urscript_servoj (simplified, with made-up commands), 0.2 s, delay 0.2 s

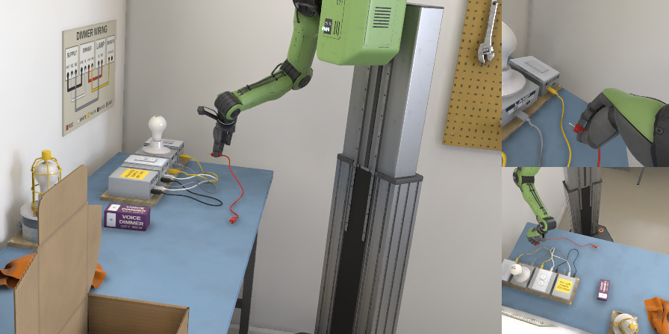R joints -28 35 107 -102 140, 193 -445 97, 6 -11 -99, -60 -80 5, 7, tips 16 34 124, 23 56 126, 5 55 125, -10 43 56. Torso joints 892. Base. Camera 1234 1360 701, -52 -80 -30, -85 52 9
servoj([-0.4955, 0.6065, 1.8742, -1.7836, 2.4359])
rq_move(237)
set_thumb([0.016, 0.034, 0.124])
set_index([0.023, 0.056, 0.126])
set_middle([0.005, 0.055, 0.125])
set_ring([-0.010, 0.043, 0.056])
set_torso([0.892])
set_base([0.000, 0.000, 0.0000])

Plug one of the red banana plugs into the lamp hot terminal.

servoj([-0.4246, 0.6308, 1.7041, -1.6790, 2.4013])
rq_move(255)
set_thumb([0.017, 0.057, 0.115])
set_index([0.021, 0.044, 0.121])
set_middle([0.005, 0.045, 0.120])
set_ring([-0.010, 0.042, 0.056])
set_base([0.000, 0.000, -0.0003])
